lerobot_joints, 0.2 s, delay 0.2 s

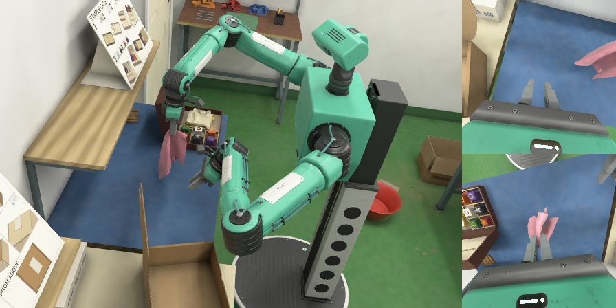R joints 108 12 -107 86 -72 82 -111, 596 9 1055, 0 -5 -100, -2 100 -5, 8. L joints 79 52 -94 138 39 -86 90, 496 186 964, 60 0 -80, 1 -100 1, 22. Torso joints 649. Base. Camera 417 1350 2007, -3 -79 -61, -99 -6 13
{"right_j1.pos": 108.4, "right_j2.pos": 12.3, "right_j3.pos": -106.7, "right_j4.pos": 86.3, "right_j5.pos": -72.1, "right_j6.pos": 81.9, "right_j7.pos": -111.2, "right_grip.pos": 7, "left_j1.pos": 79.0, "left_j2.pos": 52.0, "left_j3.pos": -93.9, "left_j4.pos": 138.3, "left_j5.pos": 38.7, "left_j6.pos": -85.6, "left_j7.pos": 90.4, "left_grip.pos": 20, "t1.pos": 648.9, "forward.pos": 0.0, "left.pos": 0.0, "turn_left.pos": 0.0}

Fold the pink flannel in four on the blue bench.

{"right_j1.pos": 108.6, "right_j2.pos": 7.9, "right_j3.pos": -105.6, "right_j4.pos": 79.4, "right_j5.pos": -70.8, "right_j6.pos": 83.7, "right_j7.pos": -113.4, "right_grip.pos": 6, "left_j1.pos": 77.1, "left_j2.pos": 46.7, "left_j3.pos": -95.4, "left_j4.pos": 138.5, "left_j5.pos": 25.5, "left_j6.pos": -90.0, "left_j7.pos": 94.9, "left_grip.pos": 20, "t1.pos": 649.2, "forward.pos": 0.0, "left.pos": 0.0, "turn_left.pos": 0.0}
